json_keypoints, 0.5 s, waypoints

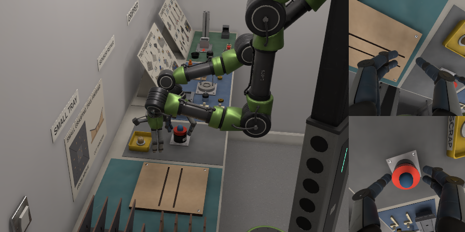R 470 141 55, 5 3 -100, 94 32 6, 67, tips 0 -42 146, 12 41 147, -12 42 147. L 419 351 117, -5 4 -100, 75 -65 -7, 37, tips 0 28 146, 12 -26 146, -12 -27 147. Base. Camera -560 1462 1170, 53 -66 -53, -78 -63 0
{"right": {"points": [463.4, 137.2, 175.0, 428.6, 126.6, 52.7, 510.4, 154.6, 57.7], "thumb": [0.0, -42.3, 145.6], "index": [11.5, 41.3, 146.6], "middle": [-11.5, 41.6, 146.5]}, "left": {"points": [425.4, 345.4, 236.4, 440.6, 331.8, 114.7, 397.4, 369.2, 118.6], "thumb": [0.0, 27.7, 145.5], "index": [11.5, -26.4, 146.1], "middle": [-11.5, -26.9, 146.6]}, "base": [0.0, 0.0, 0.000]}

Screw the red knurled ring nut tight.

{"right": {"points": [470.3, 133.5, 176.0, 475.6, 96.3, 54.1, 462.9, 182.1, 58.3], "thumb": [0.0, -42.2, 145.7], "index": [11.5, 41.6, 146.6], "middle": [-11.5, 42.5, 146.5]}, "left": {"points": [425.3, 345.4, 236.4, 440.5, 331.8, 114.7, 397.3, 369.2, 118.6], "thumb": [0.0, 27.7, 145.6], "index": [11.5, -26.5, 146.0], "middle": [-11.5, -27.4, 146.5]}, "base": [-0.1, -0.1, 0.000]}
